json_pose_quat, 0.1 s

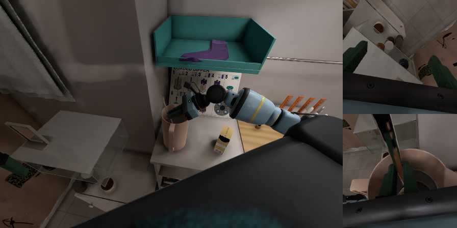R 472 -176 226, 31 78 -55, 92 -40 -4, 12. L 368 348 280, 0 0 -100, 0 100 0, 110. Base. Camera 89 -30 643, 65 -26 -71, -37 -93 0
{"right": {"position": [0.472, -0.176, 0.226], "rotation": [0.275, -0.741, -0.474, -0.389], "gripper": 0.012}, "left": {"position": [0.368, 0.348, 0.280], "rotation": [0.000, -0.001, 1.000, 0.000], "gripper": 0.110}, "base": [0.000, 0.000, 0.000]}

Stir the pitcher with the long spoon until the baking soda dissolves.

{"right": {"position": [0.464, -0.190, 0.212], "rotation": [0.253, -0.757, -0.485, -0.357], "gripper": 0.000}, "left": {"position": [0.368, 0.348, 0.281]}}
